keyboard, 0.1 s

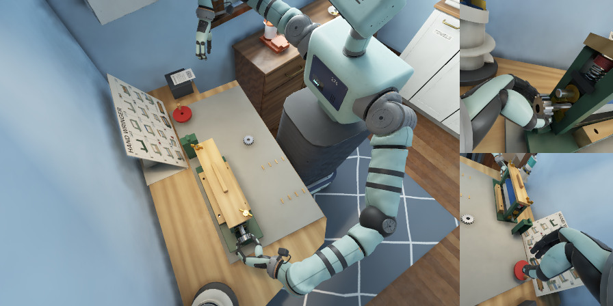R -122 559 714, -1 100 0, -42 0 -91, 23, tips 13 22 104, 17 58 105, 3 57 105. L 8 800 70, -31 43 85, 89 -17 42, 34, tips 13 -17 104, 17 -63 105, 3 -63 106. Base. Camera 875, -5 89 45, 100 6 0

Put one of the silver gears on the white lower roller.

L> w1 k1 j2 x15
